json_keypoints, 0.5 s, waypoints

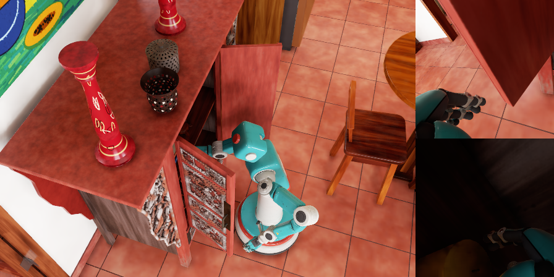R 520 -287 75, 2 -2 -100, 81 -59 2, 63, tips 10 -8 81, 16 70 82, 4 70 82, -7 26 44, -14 25 39. L 204 289 132, 6 -39 -92, -92 -39 11, 63, tips 10 8 81, 14 -69 82, 3 -70 83, -8 -70 80, -19 -69 68. Camera 478 1010 2014, -8 -59 -81, -98 19 -4
{"right": {"points": [518.0, -285.4, 194.6, 486.5, -262.7, 73.7, 553.7, -311.9, 75.6], "thumb": [10.2, -8.0, 81.1], "index": [15.8, 69.7, 81.7], "middle": [4.0, 69.7, 82.3], "ring": [-6.5, 26.4, 43.9], "little": [-14.0, 25.2, 39.1]}, "left": {"points": [197.4, 335.7, 242.0, 165.9, 273.0, 136.1, 242.3, 305.3, 127.1], "thumb": [9.9, 7.6, 81.3], "index": [13.9, -69.4, 82.1], "middle": [2.6, -69.7, 82.7], "ring": [-8.3, -70.3, 80.2], "little": [-18.6, -68.6, 67.6]}}

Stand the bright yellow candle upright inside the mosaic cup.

{"right": {"points": [517.8, -285.5, 176.9, 486.4, -262.8, 55.9, 553.6, -312.0, 58.0], "thumb": [10.1, -8.3, 81.2], "index": [15.9, 70.4, 81.3], "ring": [-6.5, 26.3, 43.9], "little": [-13.5, 25.2, 38.5]}}
